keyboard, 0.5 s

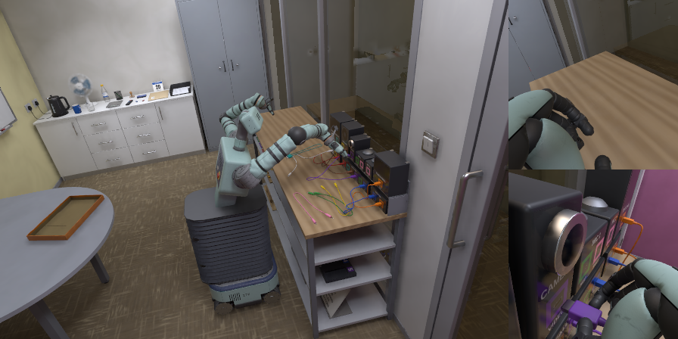R 396 876 1572, 55 83 10, 19 0 -98, 6, tips 16 26 91, 15 50 92, 6 39 52. L 32 771 2103, 52 85 3, 7 0 -100, 15, tips 14 -20 91, 14 -59 92, 6 -36 62. Base. Camera 1013, -7 49 87, 99 13 0

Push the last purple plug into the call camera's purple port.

R> d8 r1 w3 q4 x6
